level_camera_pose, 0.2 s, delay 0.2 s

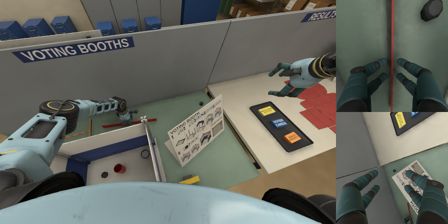R 425 301 335, 11 85 52, -6 52 -85, 56, tips 19 -37 131, 19 36 131, -19 36 131, -19 -36 131. L -291 736 406, 0 100 0, 16 0 -99, 20, tips 19 18 131, 19 -18 131, -19 -18 131, -19 18 131. Base. Camera 779, 0 83 56, 100 0 0
R606575334511585552494552415056t500500500i500500500m500500500r500500500 L427684352500600500516500401020t500500500i500500500m500500500r500500500 B500500500

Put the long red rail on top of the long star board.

R606575334511585552494552415057t500499500r500499500 L427687351500600501516501401021t500501500
